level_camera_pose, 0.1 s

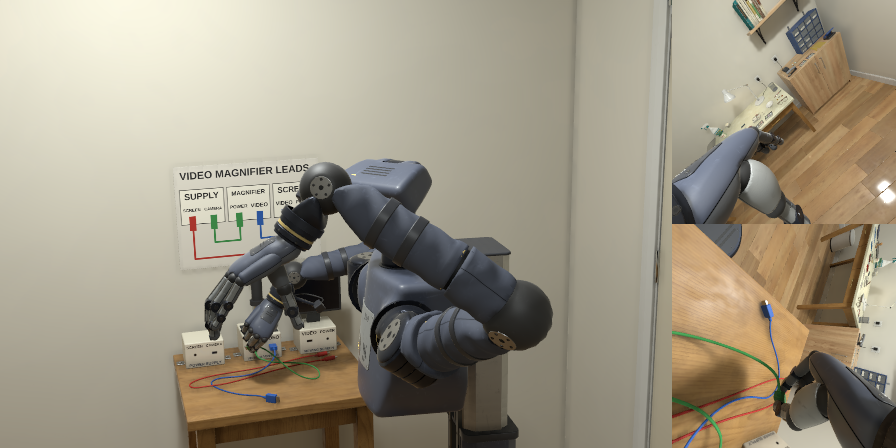R -241 777 2080, -46 74 48, -33 36 -87, 1, tips 14 35 124, 16 57 125, 7 45 66, -10 42 59, -22 41 53. L -126 391 1135, 0 100 0, 99 0 12, 96, tips 15 12 123, 21 -106 124, 4 -106 125, -13 -107 122, -28 -104 102. Base. Camera 880, -1 21 98, 100 3 0
R440694770454574548467536413001t500500500i500500500m500500500r500500500l500500500 L468598534500600500599500512096t500500500i500500500m500500500r500500500l500500500 B500500500

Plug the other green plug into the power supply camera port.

R435693772465572560464548420000t501507498i501493498
